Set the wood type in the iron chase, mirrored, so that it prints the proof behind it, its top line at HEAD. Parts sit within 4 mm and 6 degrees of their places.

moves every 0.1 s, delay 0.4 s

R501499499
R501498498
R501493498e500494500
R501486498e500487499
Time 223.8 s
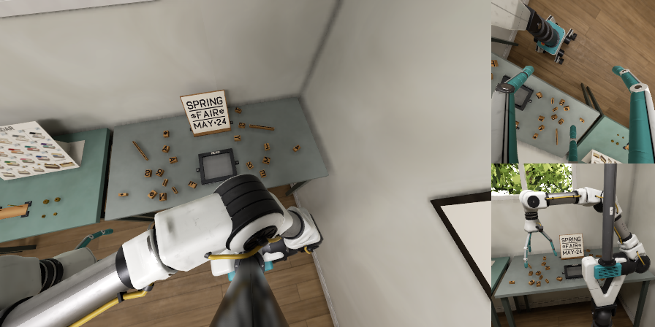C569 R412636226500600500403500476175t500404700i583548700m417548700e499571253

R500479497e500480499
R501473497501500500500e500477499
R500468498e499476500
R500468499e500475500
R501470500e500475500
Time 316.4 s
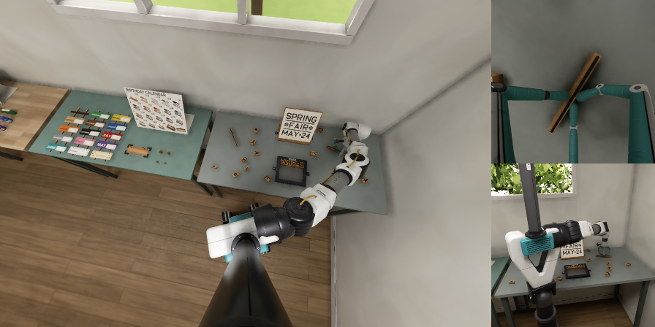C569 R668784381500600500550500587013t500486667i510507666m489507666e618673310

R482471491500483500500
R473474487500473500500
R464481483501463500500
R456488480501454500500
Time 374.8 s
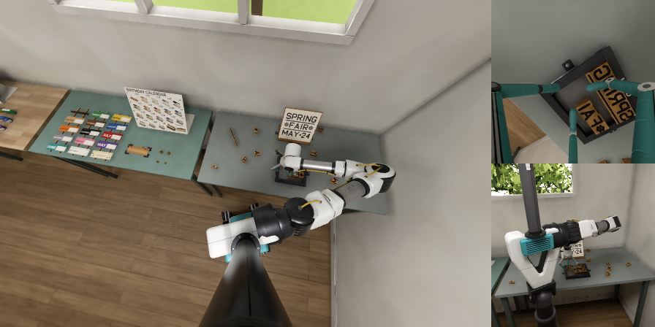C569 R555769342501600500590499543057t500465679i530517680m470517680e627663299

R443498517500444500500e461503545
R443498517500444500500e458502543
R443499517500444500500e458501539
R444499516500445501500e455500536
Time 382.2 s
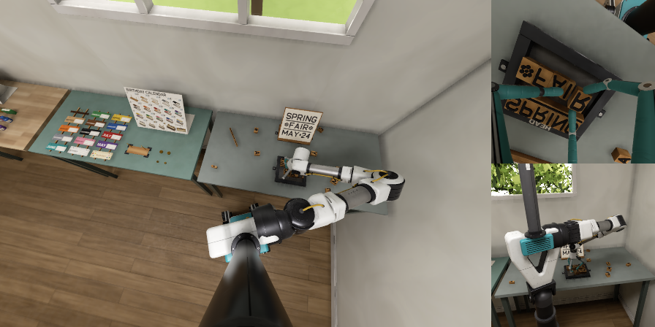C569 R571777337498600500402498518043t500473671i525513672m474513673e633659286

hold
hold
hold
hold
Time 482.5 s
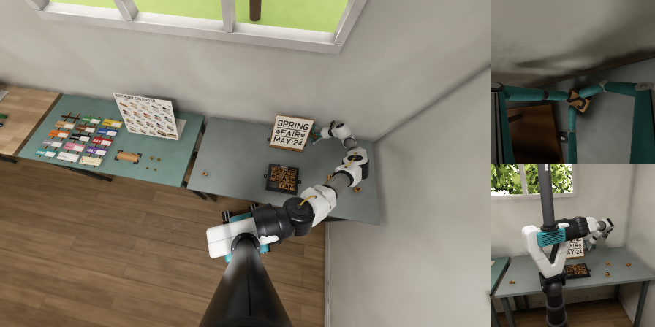C569 R625779416472587541548550428024t500484665i518508667m482508667e619673308

R494488455500481500500
R493495442500475501500
R491497432499471501500
R491498426499469501500
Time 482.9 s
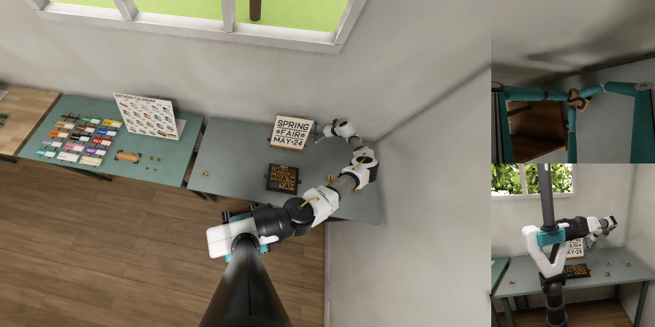C569 R624770410470587539554550432024t500484665i518508666m482508667e624667302

R490497425499468500500
R489498425499467501500
R489499427499467501500
R490504432499470501500
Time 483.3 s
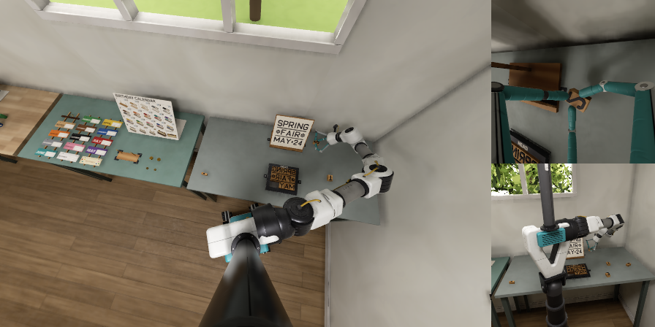C569 R621769388459587527573550453024t500484665i518508666m482508667e631662290

R491509439499474500500e504497486
R492511451499479501500
R493510462500483501500
R496506475500489501500
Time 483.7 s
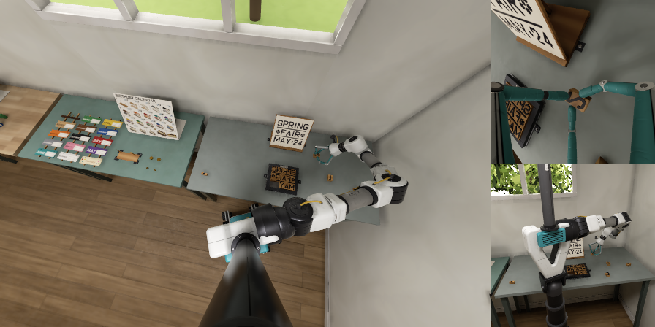C569 R617770361451587509585550484024t500484665i518508666m482508667e634657280

R497505485500494500500
R498509492499497500500
R498514496
R499515499
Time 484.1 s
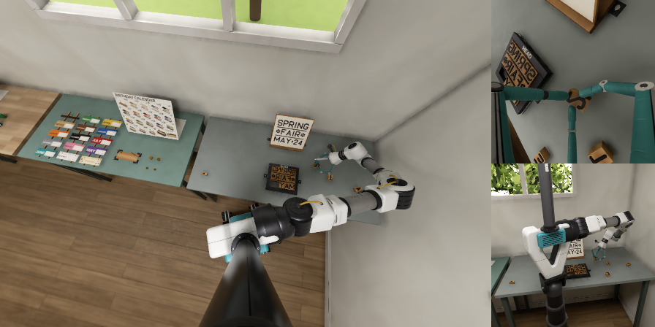C569 R615773346450587498586550504024t500484665i518508666m482508667e635655276

R499512499
R499507499
R498504499
R499501499
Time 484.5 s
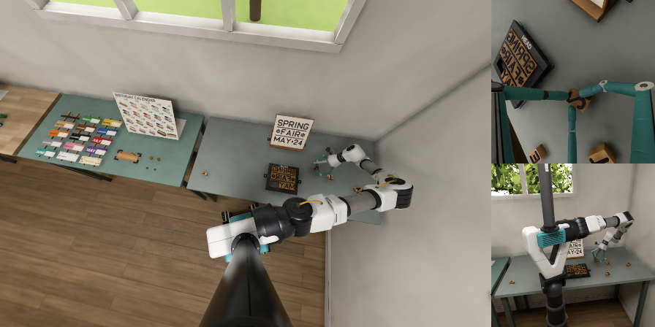C569 R615777344450586496586550506024t500484665i518508666m482508667e635656278

hold
hold
hold
hold
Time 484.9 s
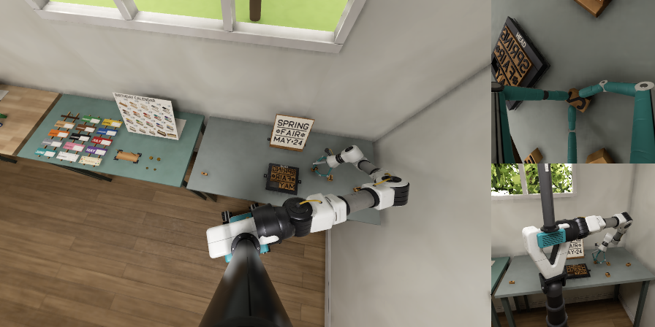C569 R615780344450586496586550506024t500484665i518508666m482508667e635657280

hold
R499498500
hold
hold
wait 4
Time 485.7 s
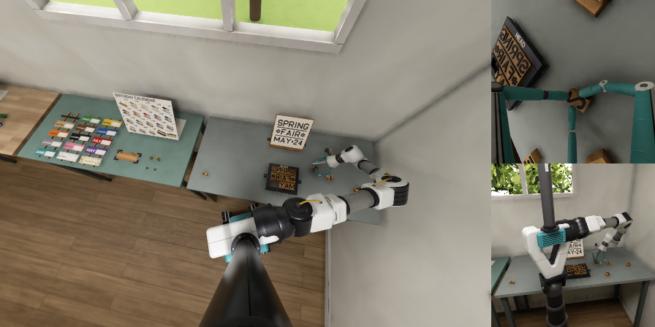C569 R615780344450586496586550505024t500484665i518508666m482508667e635657280

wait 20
R499499499
hold
Rt500497500i497501499m503500498
R499499498t500492501i502504500m498503499
Rt500489502i505506501m494505500
Ri506505501m494505501
hold
R499498499
R499496499
R499492499t500497501i502501501m498502501
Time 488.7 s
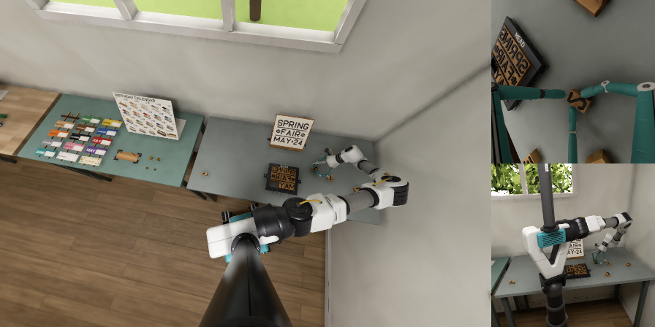C569 R615780344450586496586550505037t500474667i521513667m478512667e635658280

R499484499t500496503i503501503m497502503
R499477499500501499500t500497501i502501501m498501501
R498472499501505498500t500495511i504502511m496502511
R499472499500512496500
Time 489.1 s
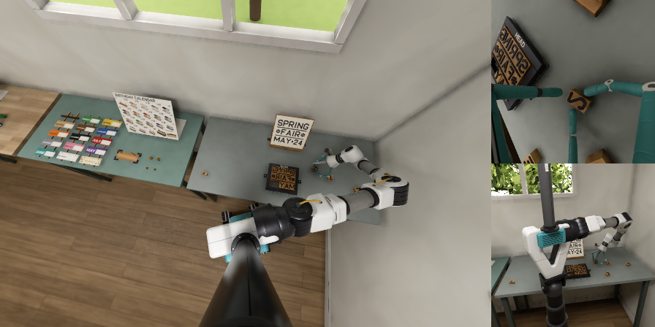C569 R615779344450586496586550505044t500472667i525515668m475514668e635657279

R499479498499522492500
R499487499498531489500
R498493500497538486500
R498496501495542485500
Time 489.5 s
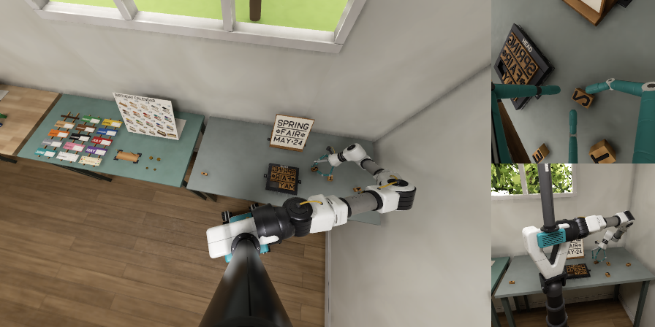C569 R615771345452588500588548500057t500465678i530517678m470517678e636652273

R497497502493543486500
R497497504491543487500e498492509
R498498505489543488500e498500516
R499499506488543490500e498508521
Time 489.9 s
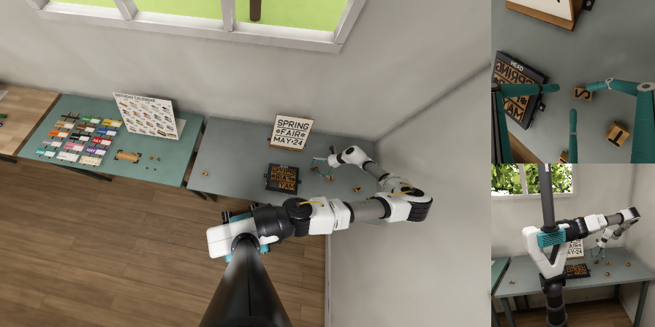C569 R616769346470594513586533461057t500465680i530517680m470517680e637644265

R500500506488541491500e498514523
R501503505489534493500e498520523
R501505504491526495500
R500505502494517497500
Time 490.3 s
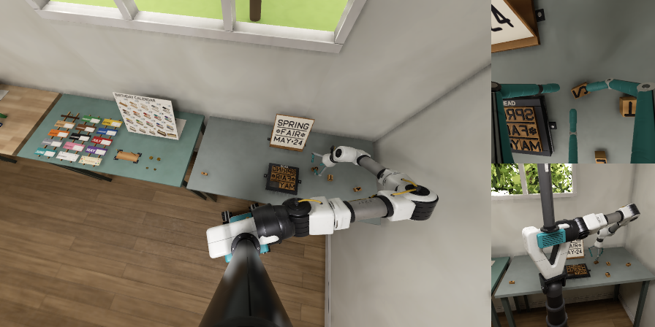C569 R618769347491599511557514419057t500465680i530517680m470517680e636642269

R499503501496510499500
R498501500498505500500
R499499499
hold
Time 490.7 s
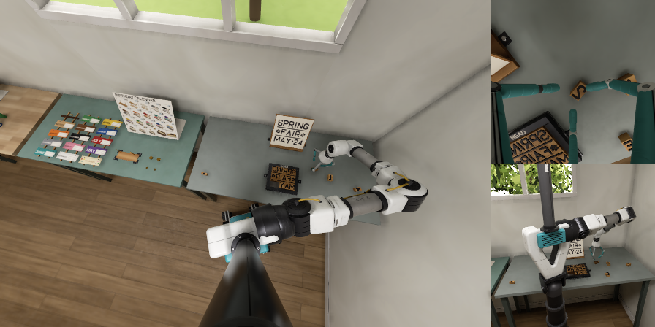C569 R619771348500600501526501403057t500465680i530517680m470517680e636647275

hold
hold
hold
hold
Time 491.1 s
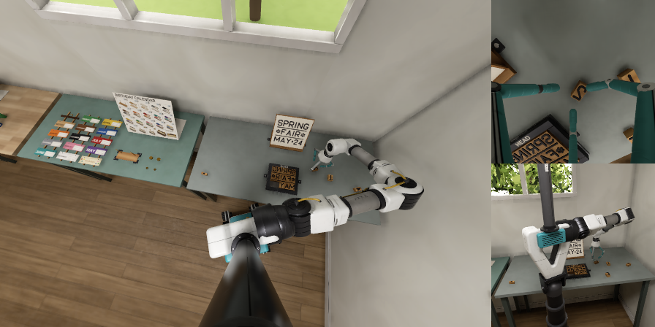C569 R619771349500600499522499402057t500465680i530517680m470517680e636649276

R500507498501501499500
R501516498501502499500
R501522498
R500521499
R500515499
R499509499t500503493i498499493m502499493
R499504498t500509488i493496488m507496488
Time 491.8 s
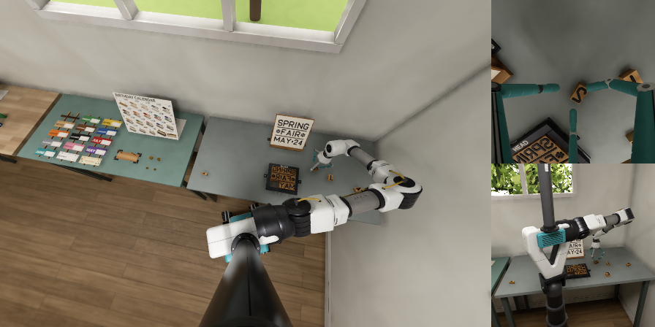C569 R619776349501600500520500402057t500465680i530517680m470517680e635650278

R499502498t500501500i499499500m501499500
Rt500502500i497498500m503498500
Rt500502500i496498500m504498500
Rt500505497i494497497m506497497
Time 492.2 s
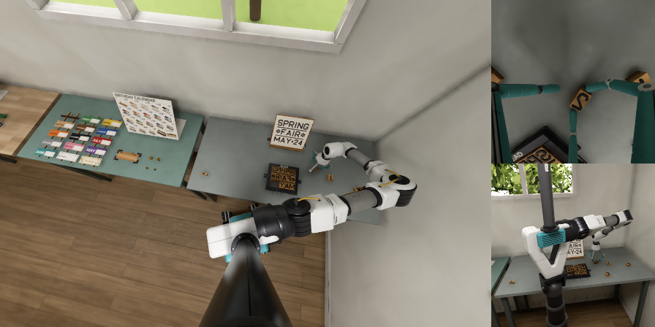C569 R619781348501600500520500402048t500470672i526515673m474515672e635652279

Rt500502499i495498498m505498498
hold
hold
hold
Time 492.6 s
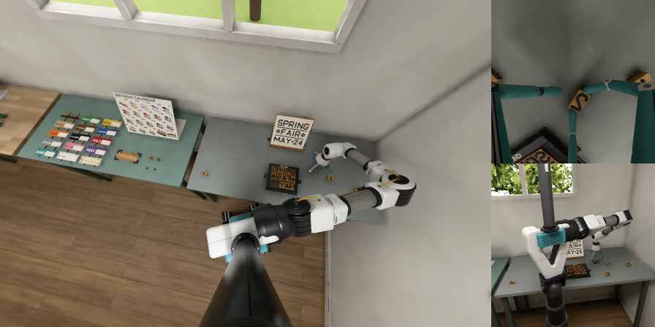C569 R619781348501600500520500402044t500473672i525513673m474513673e635653279

hold
R499495499
R499491499
R499484499
R497477498
R491472496500497500500
R483472493500493500500
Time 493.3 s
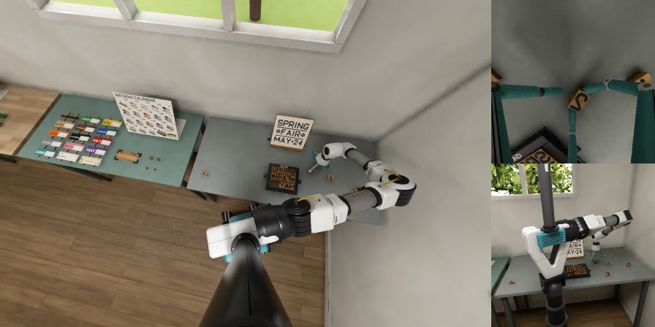C569 R619781348501600500520500402043t500474672i525513673m475513673e635652279

R471478487500488500500
R459486482499482500500
R447492477499477500500
R438496474499472500500
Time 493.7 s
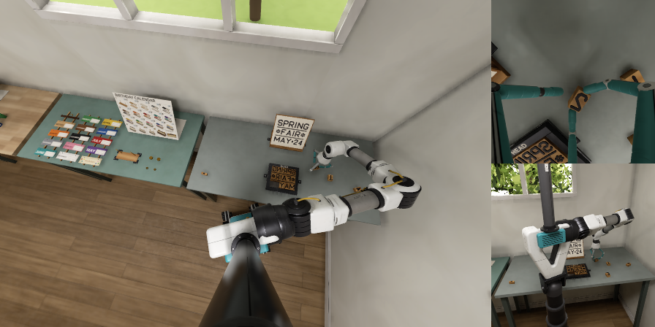C569 R618773348501600500522500402043t500474672i525513673m475513673e635648276

R433498472499470500500
R431499471499470501500
R430499470499470501500
R431499470499470500500
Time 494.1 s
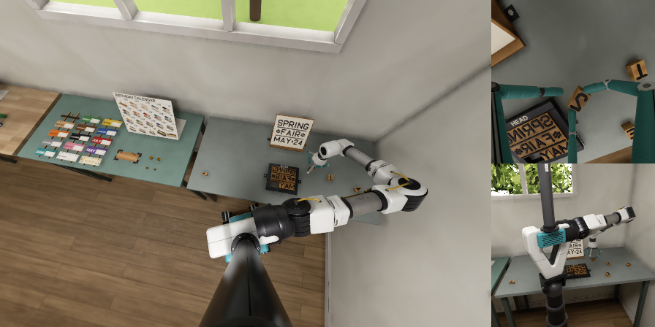C569 R603769342501600500544500410043t500474672i525513673m475513673e636646275

R431499470499469500500
R432499472499470500500
R437503474499472500500
R444506476500476500500e484535531
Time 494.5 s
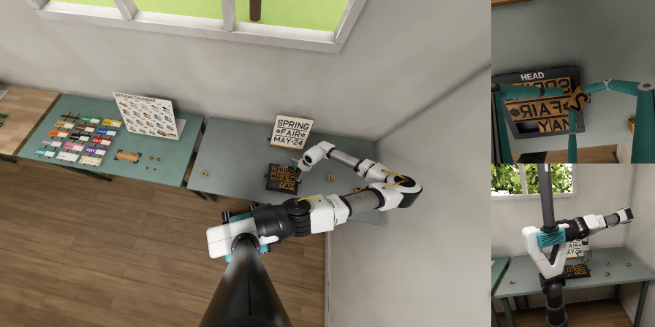C569 R579769332501600500574499432043t500474672i525513673m475513673e635652281

R455508480500480500500
R466508485500485500500
R478507489500490500500
R486504493500494500500
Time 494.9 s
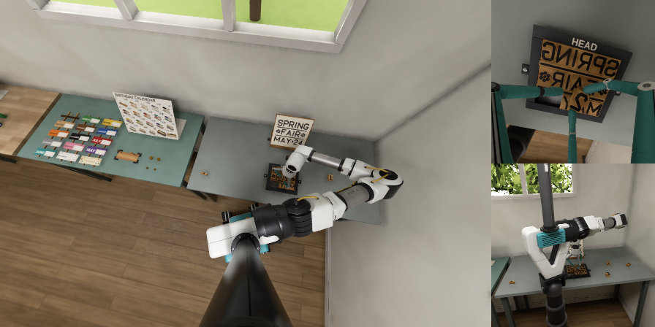C569 R556769322501600499593499463043t500474672i525513673m475513673e630666292

hold
R497500498
hold
hold
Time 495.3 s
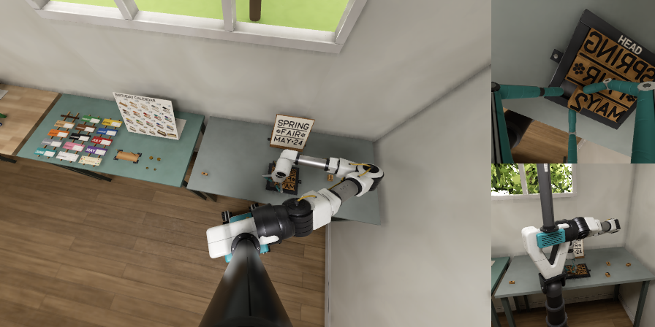C569 R545772317501600500598499480043t500474672i525513673m475513673e626673299

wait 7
R500502498
R501505497500499499500
R501506497
R500505498
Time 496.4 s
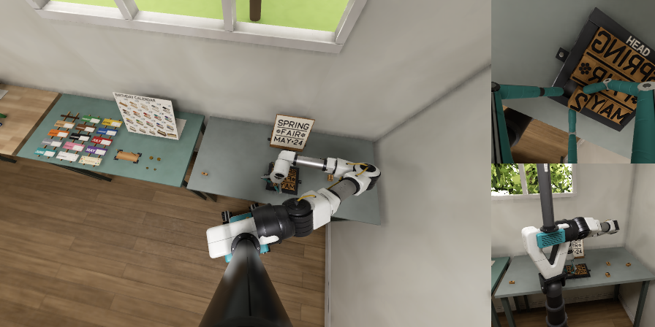C569 R544773317501600500598499482043t500474672i525513673m475513673e626674299

R499503500
R499501502
R499501502
hold
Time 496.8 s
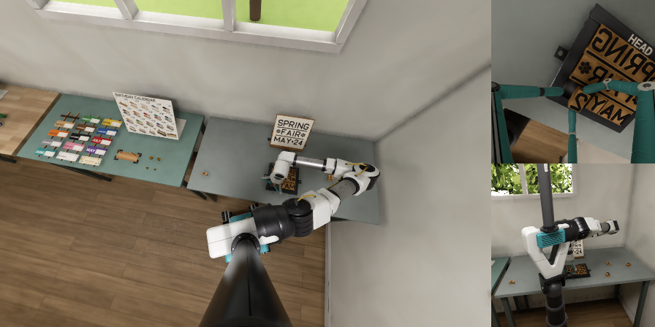C569 R545775316502600499598498483043t500474672i525513673m475513673e626674299

R499503499
R500504498
R500505499
R499505499
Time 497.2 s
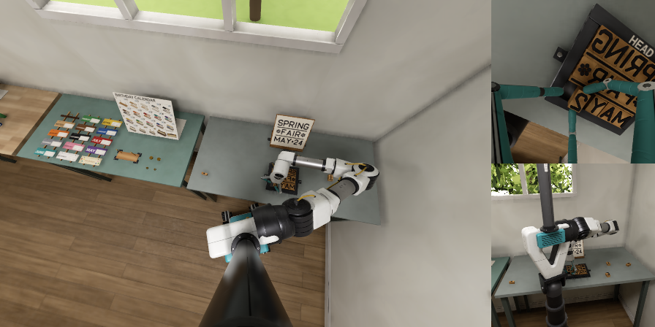C569 R545776317502600499598498483043t500474672i525513673m474513673e625675299

hold
hold
hold
hold
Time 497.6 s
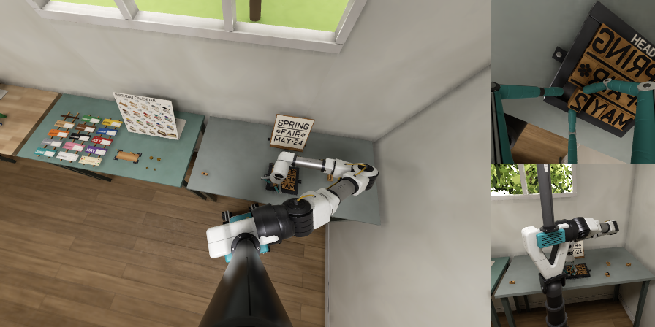C569 R545778317502600499598498483043t500474672i525513673m474513673e625676299

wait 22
R499498499t500499500i498501500m503500499
R499496499t500496501i501502501m500502500
R499493499t500494502i503504502m498504501
R499487498t500495502i503503501m498503501
R498480499500501500500t500495507i504503507m496503507
R492478500500503500500t500497506i503502506m497502506
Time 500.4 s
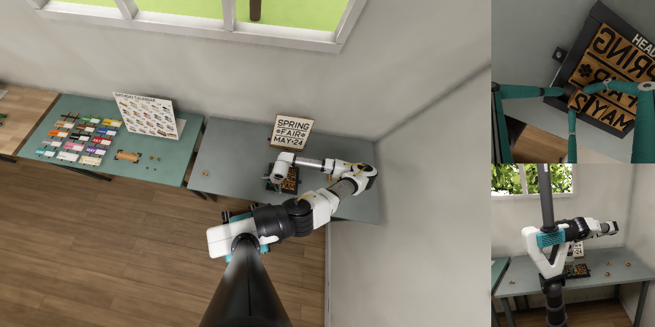C569 R545778317502600500598498483044t500473672i525513672m474513673e625676300

R483480502500507500500
R469487504500512500500
R457493507500517500500
R444497509500522500500e460536539
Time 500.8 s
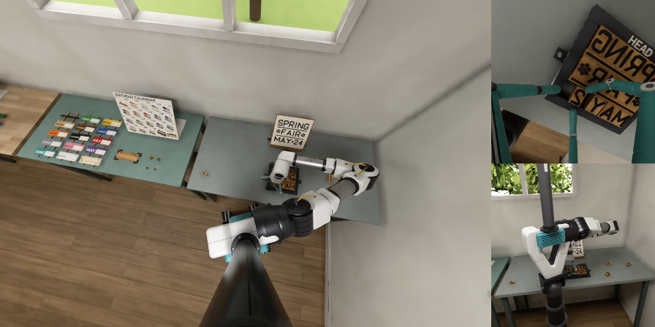C569 R545773317502600500598498482057t500465678i530517678m470517678e625674299

R434499511500526500500
R428499512500528500500
R427499512501529500500
R427498512501529500500
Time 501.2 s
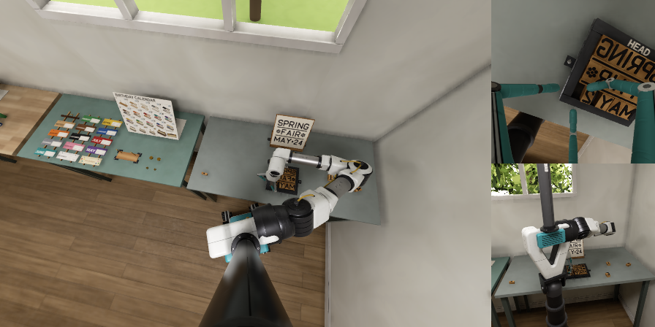C569 R533769319502600499594498466058t500465679i531518680m469518680e616683309

R427498511501530500500
R428499511501530500500
R428499512501529501500
R428499512501529501500
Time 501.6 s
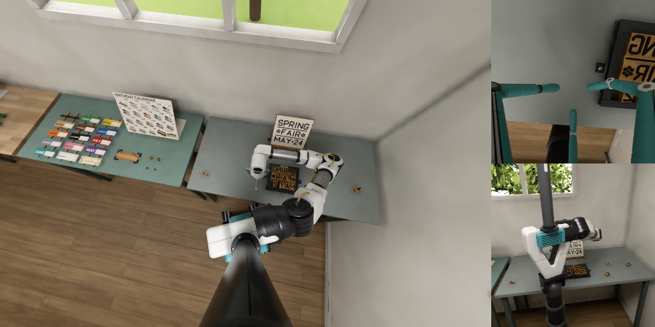C569 R509769323501600499577498436058t500465679i531518680m469518680e593698324

R428499512501529501500
R428499511501529500500e432507510
R427499512501529500500e433496511
R427498512502529500500e433493508
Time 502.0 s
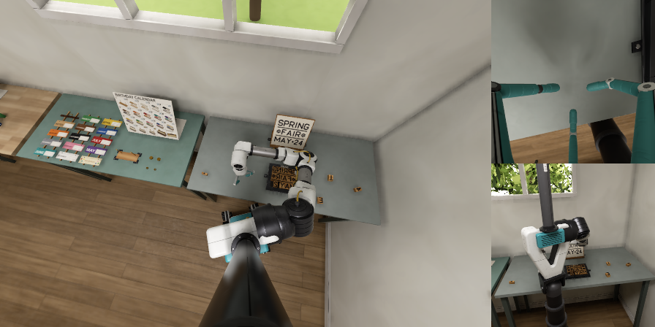C569 R483769328501600498549498413058t500465679i531518680m469518680e568708330

R429499512502529501500
R434500510501527501500
R442500509501524501500
R453503507501519501500
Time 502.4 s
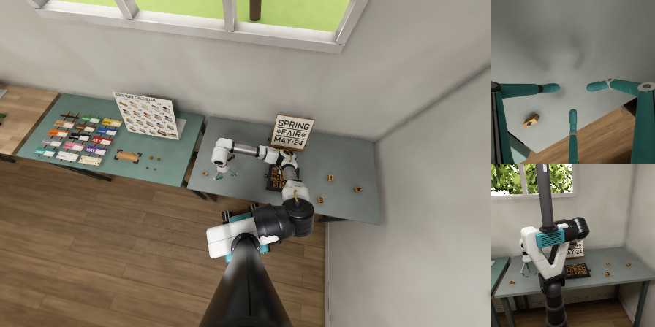C569 R458769332501600498515498401058t500465679i531518680m469518680e542709334

R464506505501514501500
R477506503501509501500
R486504501501505501500
R493501500501503500500
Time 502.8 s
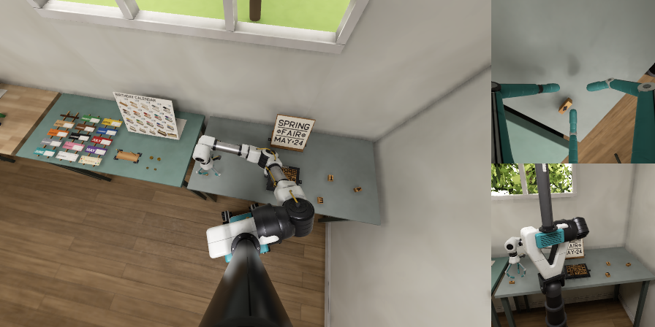C569 R436769336501600499483499402058t500465679i531518680m469518680e522707332

R498500499501501500500
hold
hold
hold
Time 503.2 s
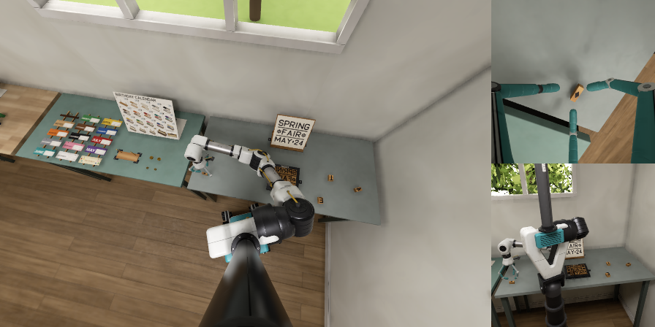C569 R428771338500600500472499404058t500465679i531518680m469518680e516707330

hold
hold
hold
hold
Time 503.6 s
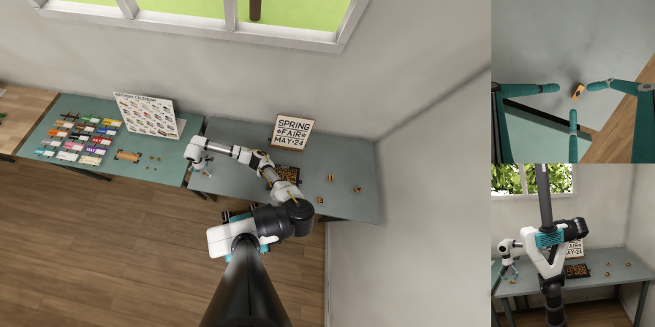C569 R428771338500600500471500404058t500465679i531518680m469518680e517707330

R499500499
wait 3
R499508499
R498516500
R498521500
R498520500
R499515499
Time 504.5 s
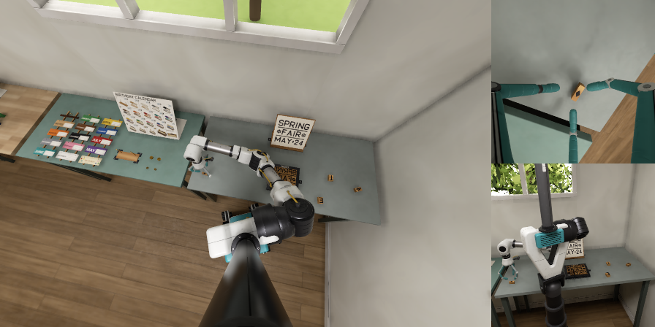C569 R427772338500600500471500404058t500465679i531518680m469518680e516707330

R499510499t500503492i497498492m503498492
R499505499t500509488i492495488m508495488
R500503498t500502499i498499499m502499499
Rt500502500i497498500m503498500
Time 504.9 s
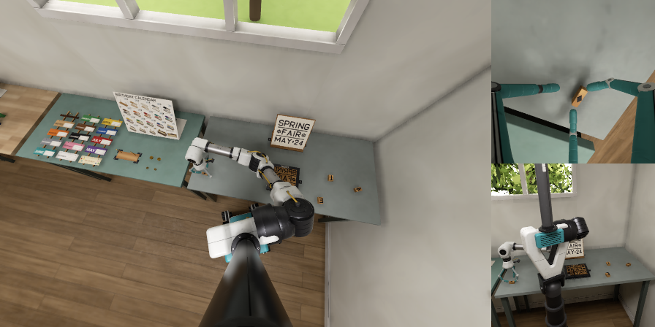C569 R427780338500600500471500404058t500465679i531518680m469518680e516710328

Rt500502500i496498500m504498500
Rt500504497i495497497m506497497
R499499499
Ri495499498
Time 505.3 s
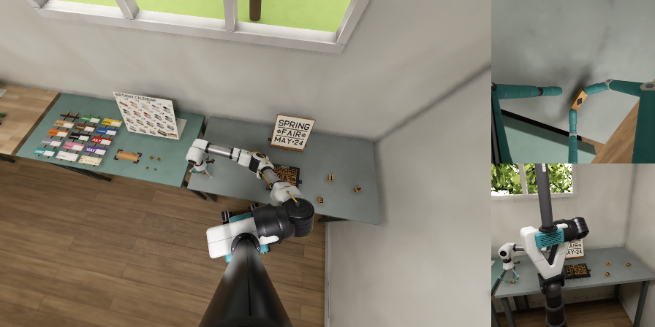C569 R427781338500600500471500404048t500470674i526515674m473515674e516710328

Rm504499498
hold
hold
R499496499
R499492499
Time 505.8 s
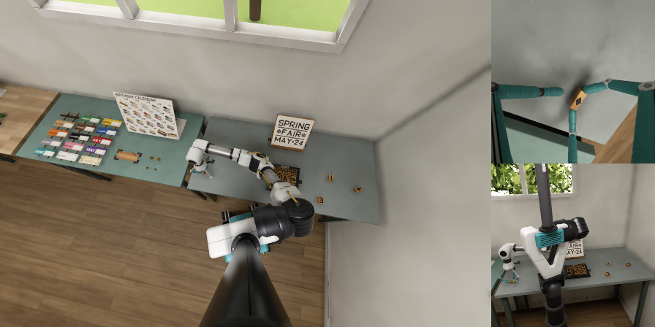C569 R427781338500600500471500404043t500474671i525513672m475513672e516710328

R499484499
R501478499500499500500
R508473498500497500500
R517473496500493500500
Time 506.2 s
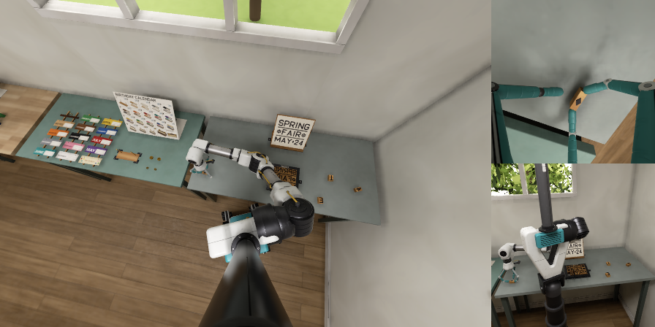C569 R427780338500600500471500404043t500474671i525513672m475513672e516710328

R531478493499488500500
R544486490499483500500e542503509
R558493488499478499500e556505507
R568497486500474499500
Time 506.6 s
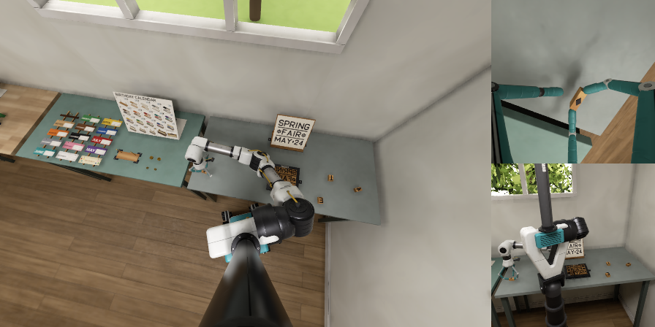C569 R430772338500600500475500403043t500474671i525513672m475513672e519707331

R574498485500472499500
R575499484499471499500
R575500484499471499500
R575500484499471499500
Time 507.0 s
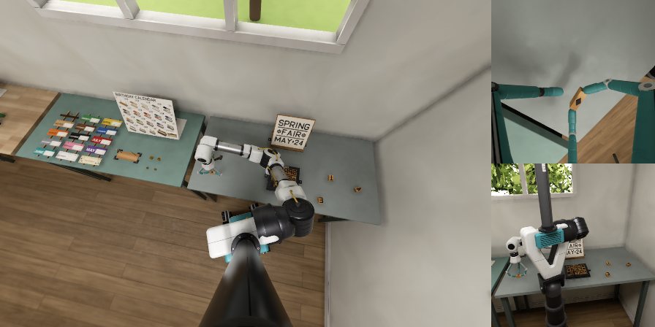C569 R449769334499600500500500400043t500474671i525513672m475513672e538709334

R575500484499471499500
R575499484499471499500
R574499484499471499500
R574499484499471498500
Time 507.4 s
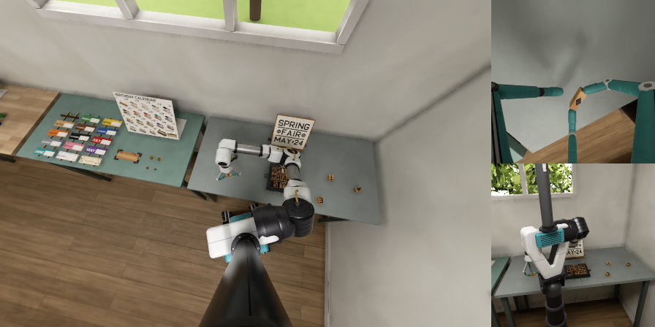C569 R475769329499600500535500406043t500474671i525513672m475513672e564706333

R574499484499471498500
R574498484499471499500
R575499484499471499500
R574499484500471499500
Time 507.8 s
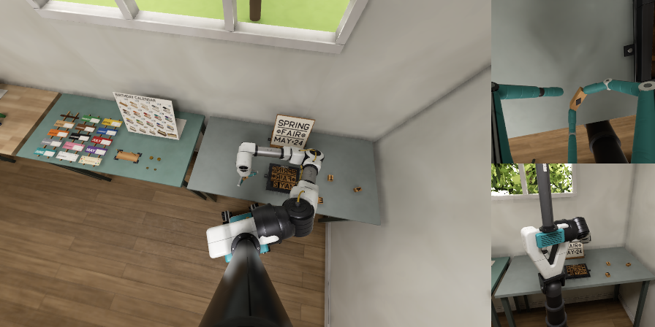C569 R502769324500600500566500425043t500474671i525513672m475513672e590697327

R568503485500473499500
R560506487500476499500
R548509490499481499500
R536508492499485500500
